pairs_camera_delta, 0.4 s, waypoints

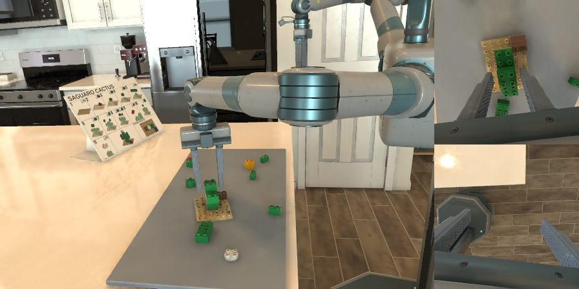R 374 -346 1608, 7 94 34, 36 -35 87, 128. L -20 109 996, 8 94 34, 99 -11 9, 49. Base. Camera 537, -7 -94 -35

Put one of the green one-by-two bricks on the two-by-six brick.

R: position x=+1 y=+0 z=+0 | L: position x=+2 y=-22 z=-8 rotation rx=+0.0 ry=-0.1 rz=+0.1 | base forward=+0 left=+0 turn_left=+0.0
